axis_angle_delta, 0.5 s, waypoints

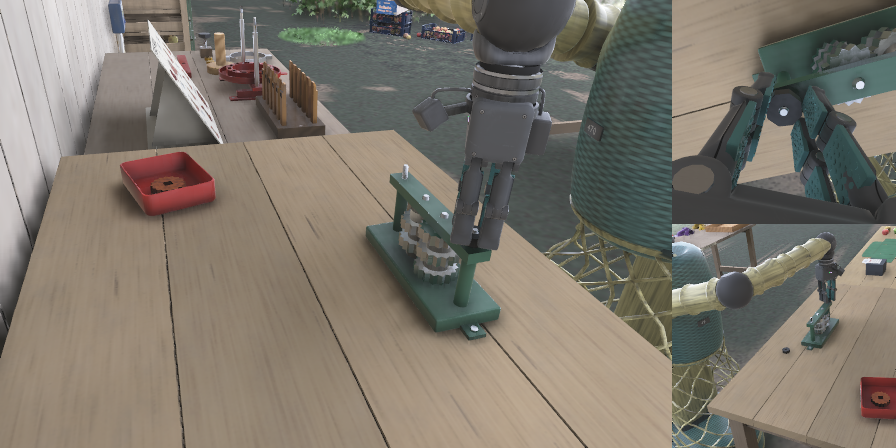R 550 416 134, 0 0 -100, -28 -96 0, 27. Base. Camera 742 909 418, -6 -86 -50, -100 4 4

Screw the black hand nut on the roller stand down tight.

position: 0.0 0.1 0.0; rotation: 0.00 0.00 -1.00 59.7; gripper: 0.0
base: 0.0 0.0 0.0
